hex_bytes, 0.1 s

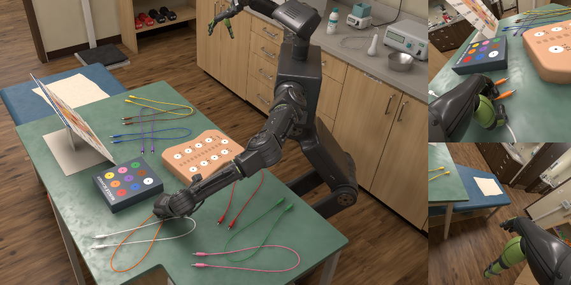R 46 880 1974, 0 100 -1, -94 1 33, 96, tips 15 -12 123, 21 106 124, 4 106 125, -13 107 122, -28 104 102. L -127 1094 982, 18 94 27, 84 0 -55, 12, tips 17 -28 106, 17 -66 107, 6 -43 74, -10 -40 66, -21 -39 59. Base. Camera 1989, 1 62 78, 100 -1 0

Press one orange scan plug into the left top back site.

800800800800800800000800800800800800800800800800800800800800800800800800800800800800E4880C7B47F4807835808800800800800800800800800800800800800
